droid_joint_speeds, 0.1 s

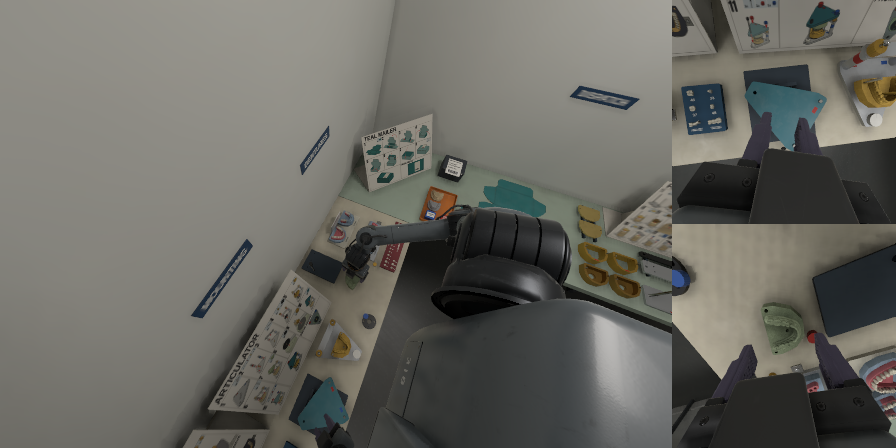R joints -17 42 -20 97 -51 -50 -1, 236 -332 89, -1 0 -100, 99 -17 -1, 75. L joints 0 46 -100 114 56 -50 32, 128 148 146, 41 -11 -91, -26 -96 0, 32. Torso joints 743. Base. Camera 188 -58 1018, 21 -43 -88, -90 -43 0

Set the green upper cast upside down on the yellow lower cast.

[0.05, -0.05, -0.08, -0.13, 0.14, 0.03, -0.13, 0.20, 0.00, 0.01, 0.00, 0.01, 0.00, 0.00, 0.00, 0.66, 0.000, 0.000, 0.000, 0.00]
